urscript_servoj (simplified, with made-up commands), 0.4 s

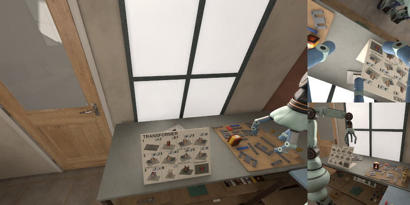R joints 52 2 99 3 77 -142, 264 -310 387, 0 0 -100, 0 100 0, 84, tips 0 -50 147, 43 25 146, -43 25 146. Torso joints 321. Base. Camera 57 197 734, 84 -11 -53, -13 -99 0
servoj([0.8995, 0.0271, 1.7262, 0.0575, 1.3432, -2.4829])
rq_move(105)
set_thumb([0.000, -0.050, 0.147])
set_index([0.043, 0.025, 0.146])
set_middle([-0.043, 0.025, 0.146])
set_torso([0.321])
set_base([0.000, 0.000, 0.0000])

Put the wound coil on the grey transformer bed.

servoj([0.8986, 0.0268, 1.7264, 0.0572, 1.3434, -2.4820])
rq_move(104)
set_base([0.002, -0.066, 0.0000])
